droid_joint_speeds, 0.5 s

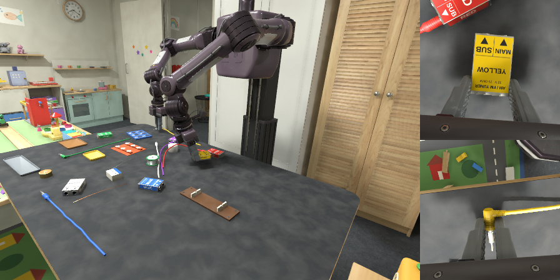R joints 73 68 -110 108 -58 -17 114, 365 -318 25, 0 0 -100, -21 98 0, 11. L joints 88 20 -126 82 -66 17 -40, 416 147 39, -33 7 -94, 21 98 0, 45. Torso joints 822. Base. Camera 863 862 402, -56 -76 -33, -81 58 3

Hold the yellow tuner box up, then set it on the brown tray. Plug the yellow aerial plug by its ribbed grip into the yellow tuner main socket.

[0.22, 0.04, 0.06, 0.32, -0.31, 0.02, -0.19, 1.00, 0.10, 0.08, 0.38, 0.29, -0.11, -0.04, 1.02, 0.68, 0.001, 0.000, 0.000, 0.000]
